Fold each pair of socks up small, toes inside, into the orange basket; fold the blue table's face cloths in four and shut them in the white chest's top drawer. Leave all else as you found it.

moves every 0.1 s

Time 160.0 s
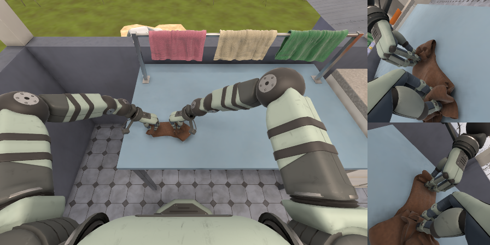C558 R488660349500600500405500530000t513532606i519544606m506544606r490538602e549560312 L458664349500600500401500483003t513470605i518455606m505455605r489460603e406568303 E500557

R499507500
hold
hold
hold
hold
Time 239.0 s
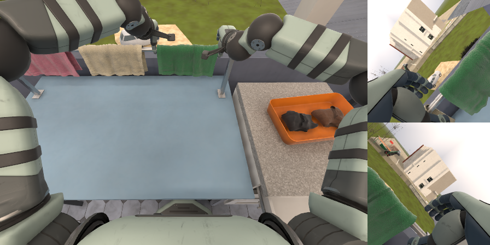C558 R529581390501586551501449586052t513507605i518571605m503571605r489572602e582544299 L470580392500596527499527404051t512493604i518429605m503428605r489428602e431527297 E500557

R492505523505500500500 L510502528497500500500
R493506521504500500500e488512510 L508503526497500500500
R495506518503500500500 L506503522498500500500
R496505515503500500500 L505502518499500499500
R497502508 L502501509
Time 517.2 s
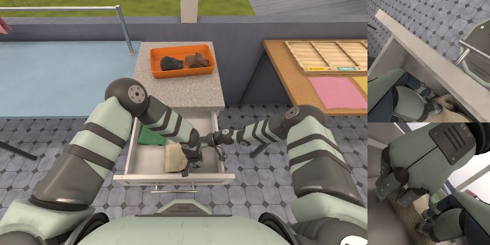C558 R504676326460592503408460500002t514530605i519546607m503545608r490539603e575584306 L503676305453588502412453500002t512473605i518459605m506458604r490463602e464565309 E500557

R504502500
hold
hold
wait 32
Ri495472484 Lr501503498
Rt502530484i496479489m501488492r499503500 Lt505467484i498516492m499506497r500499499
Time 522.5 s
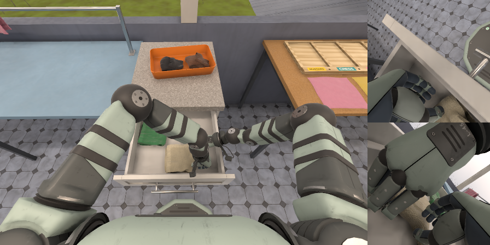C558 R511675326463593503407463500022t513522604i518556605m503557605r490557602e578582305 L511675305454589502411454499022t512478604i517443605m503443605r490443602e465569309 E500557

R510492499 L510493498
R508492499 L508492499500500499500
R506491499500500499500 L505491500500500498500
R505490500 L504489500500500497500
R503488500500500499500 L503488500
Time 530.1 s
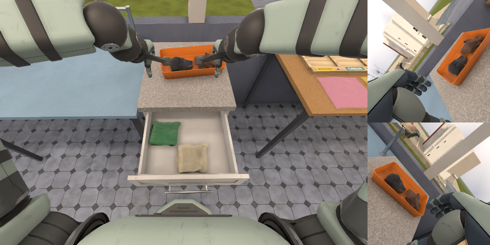C558 R524581363500598522501478598066t512500604i518578605m503578605r489579602e558507275 L468582363500598521499521402066t512500604i518422605m503422605r490421602e419521288 E500557

B500542500
B500547500
B500551499
B501555499
B501557499
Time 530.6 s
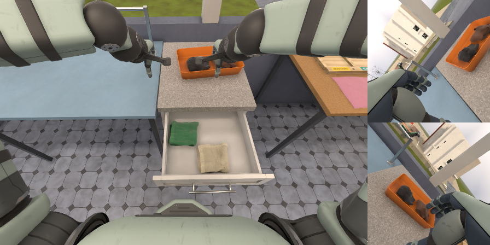C558 R524581363500598522501478598066t512500604i518578605m503578605r489579602e559507275 L468582363500598522499522402066t512500604i518422605m503422605r490421602e420521288 E500557

B501560499
B501563499
B501565499
B501567499
B501569499
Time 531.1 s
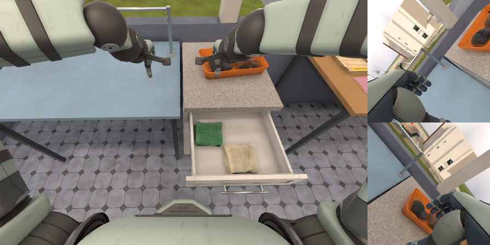C558 R524581363500598522501478598066t512500604i518578605m503578605r489579602e560507275 L468582363500598521499521402066t512500604i518422605m503422605r490421602e421521288 E500557

B501570499
B501570499
B501569499
B501570499
B501570499
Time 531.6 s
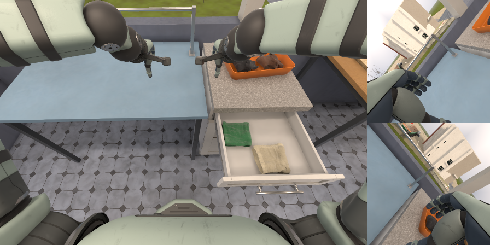C558 R524581363500598522501478598066t512500604i518578605m503578605r489579602e560507275 L468582363500598521499521402066t512500604i518422605m503422605r490421602e421521288 E500557

B501568499
B501567499
B501565499
B500563499
B500560499
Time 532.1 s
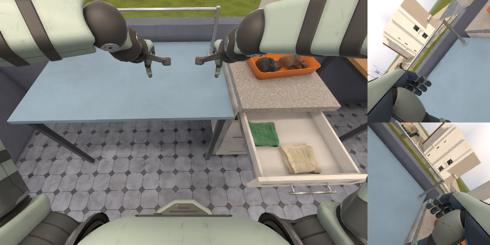C558 R524581363501598522501478598066t512500604i518578605m503578605r489579602e560507275 L468582363501598521499521402066t512500604i518422605m503422605r490421602e421521288 E500557

B501556499
B501553499
B501550499
B501546499
B501542500
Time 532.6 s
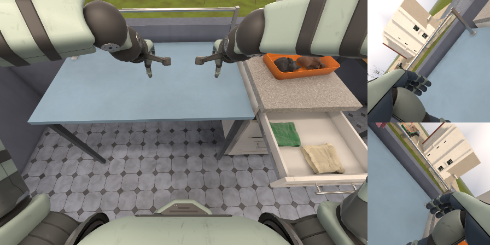C558 R524581363501598522501478598066t512500604i518578605m503578605r489579602e559507275 L468582363501598521499521402066t512500604i518422605m503422605r490421602e420521288 E500557

B500537500
B500533500
B500528499
B500523499
B500517500
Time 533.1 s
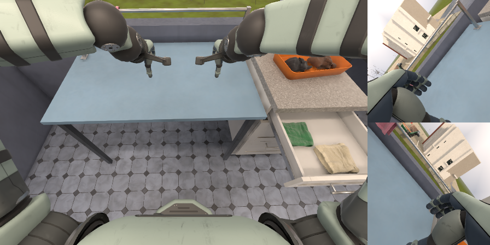C558 R524581363501598522501478598066t512500604i518578605m503578605r489579602e558507275 L469582363501598522499522402066t512500604i518422605m503422605r490421602e419521288 E500557

B501511500
B501506500
B501503500
B503505500
B508510500
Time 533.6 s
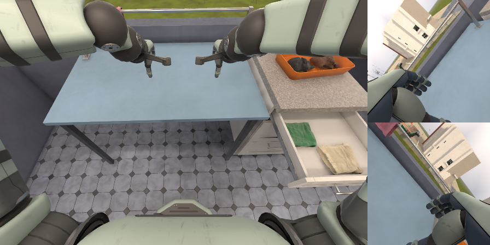C558 R524581363500598522501478598066t512500604i518578605m503578605r489579602e556507276 L468582363500598522499522402066t512500604i518422605m503422605r490421602e417521288 E500557

B514516500
B519522500
B524528500
B528533500
B532537500
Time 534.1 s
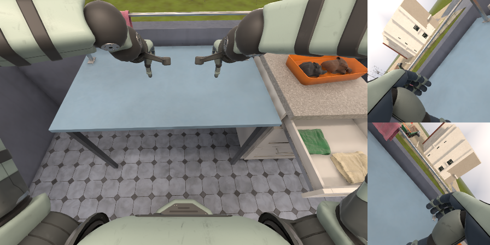C558 R524582363500598522501478598066t512500604i518578605m503578605r489579602e558507274 L468582363500598521499521402066t512500604i518422605m503422605r490421602e419522287 E500557

B535540500
B538544500
B540547500
B543550500
B545552500
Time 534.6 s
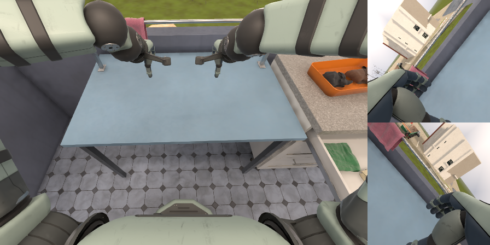C558 R524581363500598522501478598066t512500604i518578605m503578605r489579602e559507273 L468582363500598522499522402066t512500604i518422605m503422605r490421602e420521286 E500557

B547555500
B547555500
B548556500
B548555500
B547555500
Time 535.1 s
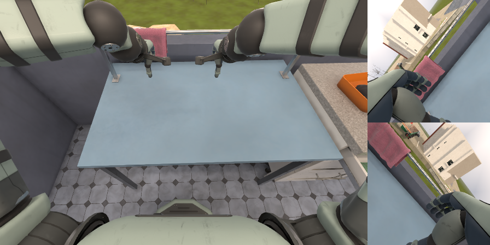C558 R524581363500598522501478598066t512500604i518578605m503578605r489579602e560507273 L468582363500598521499522402066t512500604i518422605m503422605r490421602e421521286 E500557

B545552500
B543551500
B541548500
B538545500
B535541500
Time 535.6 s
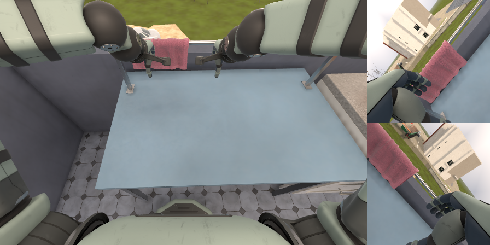C558 R524581363501598522501478598066t512500604i518578605m503578605r489579602e559507273 L468582363501598521499521402066t512500604i518422605m503422605r490421602e420521286 E500557

B532537500
B529533500
B524527500
B519522500
B514517500
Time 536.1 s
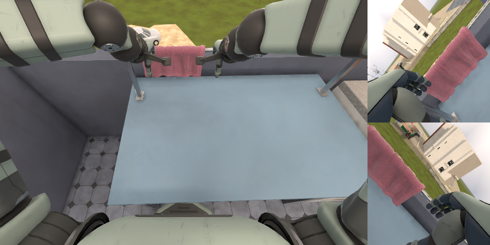C558 R524581362501598522501478598066t512500604i518578605m503578605r489579602e558507273 L469582363501598521499521402066t512500604i518422605m503422605r490421602e419521286 E500557

B509511500
B504505500
hold
hold
hold
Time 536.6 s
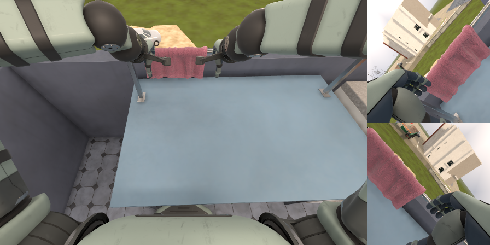C558 R524581363500598522501478598066t512500604i518578605m503578605r489579602e557507275 L468582363500598522499522402066t512500604i518422605m503422605r490421602e417521288 E500557

hold
hold
hold
hold
hold
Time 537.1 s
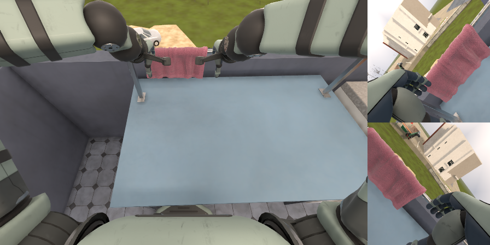C558 R524581363500598522501478598066t512500604i518578605m503578605r489579602e557507275 L468582363500598521499521402066t512500604i518422605m503422605r490421602e418521288 E500557

R498498504 L498498504
R495498511 L495497511
R493498516499500500500 L492498515
R493498517 L492498516499500500500
R493497517 L492497517499499500500
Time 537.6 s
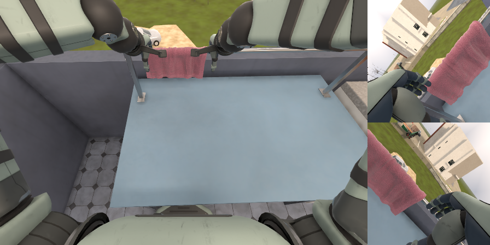C558 R521581370500598521501479598066t512500604i518578605m503578605r489579602e554509279 L465581370500598520499520402066t512500604i518422605m503422605r490421602e418523289 E500557

R493497517500499500500 L493496517
R494497519 L494497518500500500500
R494498520499500500500 L493498519499500500500
R493498521 L493498521
R493498521 L494498521
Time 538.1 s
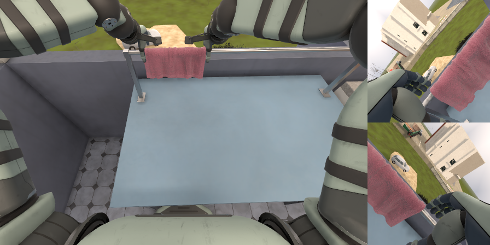C558 R517579381500598519500481598066t512500604i518578605m503578605r489579602e548514286 L461580381500598519500519402066t512500604i518422605m503422605r490421602e420525293 E500557

R495498521499499500500 L494499520499499500500
R496498520 L495498520
R497499520 L496498520
R497500520500500500500 L497499520500500500500
R497500520 L497499519499499500500
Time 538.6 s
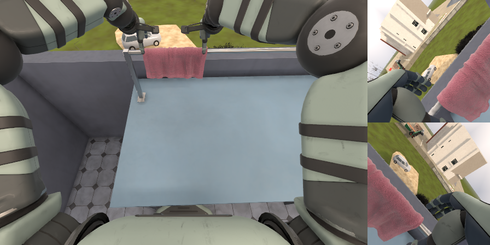C558 R515579393500598518499482598066t512500604i518578605m503578605r489579602e542522294 L459580393500598518501518402066t512500604i518422605m503422605r490421602e427529297 E500557

R498500520499500501500 L498500519
R499504520 L500504519
R500509519 L500509519
R500513515 L501513515
R500515511 L500516511
